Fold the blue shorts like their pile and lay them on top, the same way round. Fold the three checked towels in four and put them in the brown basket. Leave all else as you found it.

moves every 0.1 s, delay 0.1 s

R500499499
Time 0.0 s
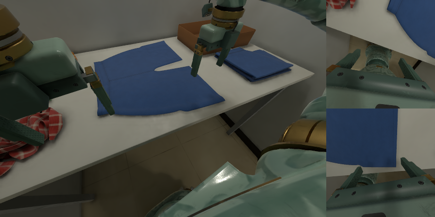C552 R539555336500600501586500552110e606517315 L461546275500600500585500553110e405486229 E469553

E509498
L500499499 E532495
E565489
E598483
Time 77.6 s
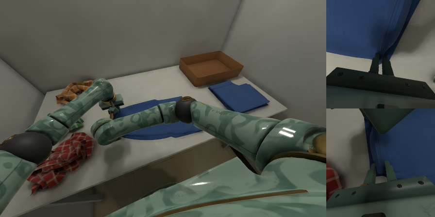C551 R442633318482587546593500536041e522576309 L430634349494599516407500464010e413572271 E480552

hold
hold
R500499498
R501499493499499500500
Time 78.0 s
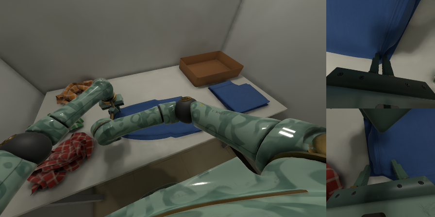C551 R442633318483587546593500536060e522577309 L430634349494598516407500464010e413572271 E480552

R502499487497499499500e500499501
R502498489496500498500e497497501
R500496493496501498500
R499492497496501497500
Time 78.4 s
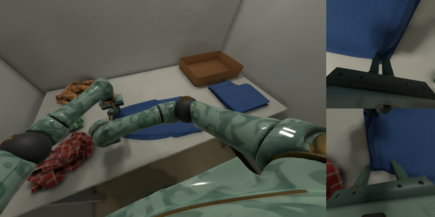C551 R443632314484589543593500536060e521576309 L430634349494598516407500464010e413572271 E480552

R499488498496501496500
R500484498496501496500
R501483499496501496500
R501489499
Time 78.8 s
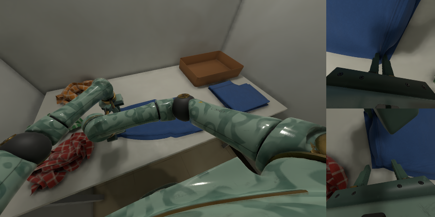C551 R443627313489592537594497535060e519573309 L430634349494598516407500464010e413572271 E480552

R500496499
hold
hold
R497508502
R493516503501500499500
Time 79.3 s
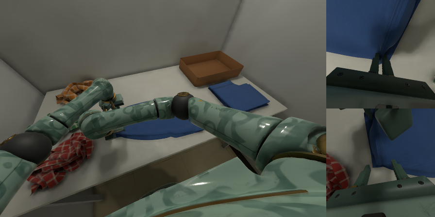C551 R443625313491593536594496535060e518572310 L430634349494598516407500464010e413572271 E480552

R492520502
R492518502
R495510501
R499503500
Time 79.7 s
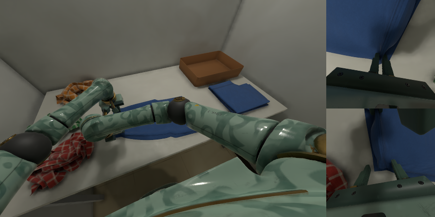C551 R440632315492593537594495534060e515574306 L430634349494598516407500464010e413572271 E480552

hold
hold
R500500500
R500501500
R500502500
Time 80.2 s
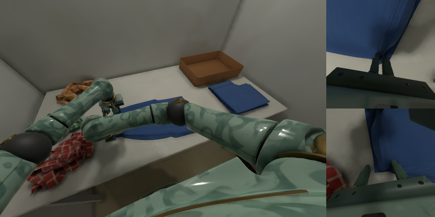C551 R439633315492593537594495534060e515575305 L430634349494598516407500464010e413572271 E480552

R500502501
R500502501
R500503501
hold
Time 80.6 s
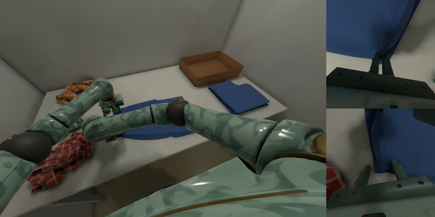C551 R439635315492593537594495534060e515575305 L430634349494598516407500464010e413572271 E480552

R500502501
hold
hold
R501502501500501500494
hold
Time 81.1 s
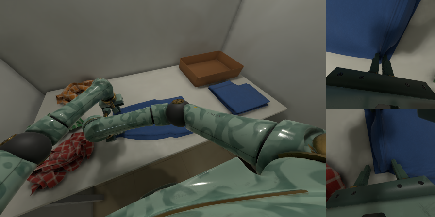C551 R439635316492593537594495534060e514575305 L430634349494598516407500464010e413572271 E480552

R502501501500500500490
R503502501
R503502501500500501494
R503502501
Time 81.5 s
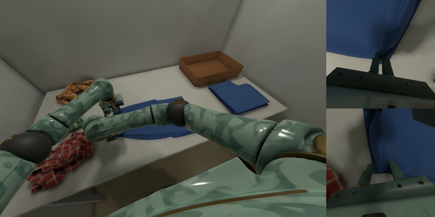C551 R440635316492592537594494534042e515575305 L430634349494598516407500464010e413572271 E480552

R503502501499500500494
R503502501
R503503501500500500494
R503502501
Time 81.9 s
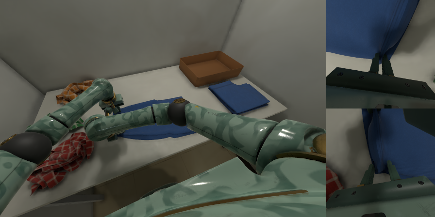C551 R441635316492593537594494534031e516575306 L430634349494598516407500464010e413572271 E480552

R503502501500500500494
R503503501
R503503501499500501493
R504502501
